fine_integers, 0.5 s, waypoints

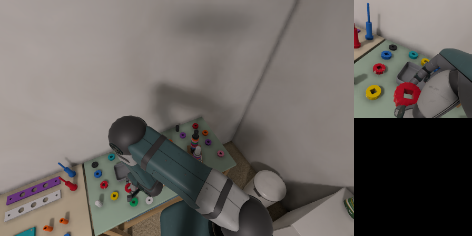R 318 369 169, -16 41 -90, 94 35 0, 26, tips 15 18 124, 15 74 125, 6 44 63. Base. Camera 15 164 1071, 62 -8 -78, -12 -99 0
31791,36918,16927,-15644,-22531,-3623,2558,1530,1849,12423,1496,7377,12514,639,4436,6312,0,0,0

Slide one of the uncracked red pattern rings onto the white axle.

39645,24037,24937,-19560,-19760,-4504,1026,1610,2836,12261,1612,6299,12327,641,4460,6297,-2,0,-5
